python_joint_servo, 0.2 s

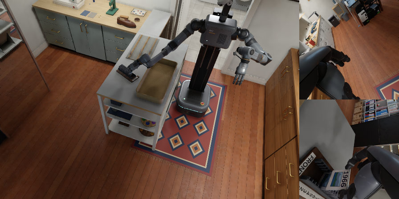R joints 19 35 17 61 -12 -60 5, 517 -716 104, -32 -49 -81, 86 -52 -3, 29, tips 16 14 123, 26 77 125, 6 43 70, -13 41 63. L joints 45 60 -23 124 54 -96 52, 570 207 380, 0 0 -100, -100 0 0, 96, tips 17 13 122, 29 -106 123, 6 -107 125, -18 -107 121. Torso joints 734. Base. Camera 1910 -186 1583, -59 -13 -79, -29 96 6
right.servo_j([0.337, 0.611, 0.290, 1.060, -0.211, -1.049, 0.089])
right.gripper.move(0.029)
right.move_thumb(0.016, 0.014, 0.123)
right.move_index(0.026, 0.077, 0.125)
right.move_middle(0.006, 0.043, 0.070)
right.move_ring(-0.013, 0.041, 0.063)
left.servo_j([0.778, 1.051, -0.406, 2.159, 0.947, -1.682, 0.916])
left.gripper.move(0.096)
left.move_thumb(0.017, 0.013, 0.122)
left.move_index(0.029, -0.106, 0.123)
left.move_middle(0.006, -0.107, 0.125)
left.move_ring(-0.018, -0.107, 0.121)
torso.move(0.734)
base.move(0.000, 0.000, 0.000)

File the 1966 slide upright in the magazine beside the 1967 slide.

right.servo_j([0.338, 0.606, 0.282, 1.026, -0.223, -1.016, 0.110])
right.gripper.move(0.015)
right.move_thumb(0.018, 0.018, 0.124)
right.move_index(0.026, 0.074, 0.125)
